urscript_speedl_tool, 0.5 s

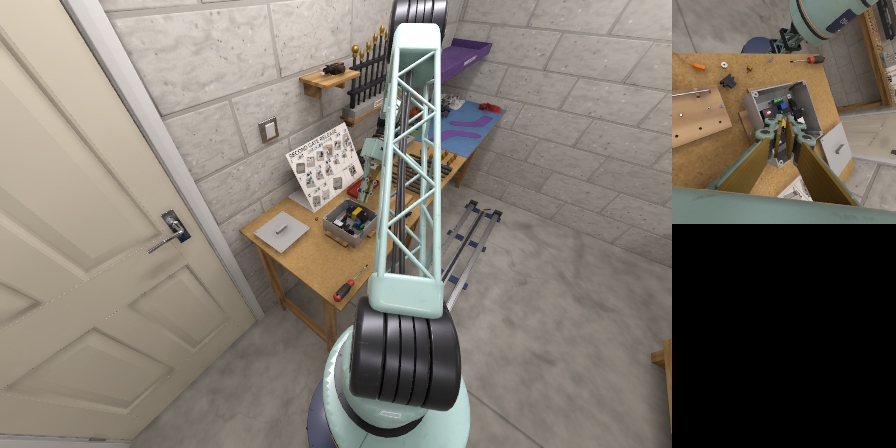R 121 701 817, -30 76 -58, -81 -53 -27, 7. Base. Head -51 47. Camera 1653, 0 73 68, 100 0 0

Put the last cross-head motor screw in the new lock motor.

speedl(in_tool([0.032, 0.053, 0.055, 0.41, -0.12, -0.80]), a=5)
rq_move(255)
set_base([0.000, 0.000, 0.000])
set_head([0.00, 0.00])
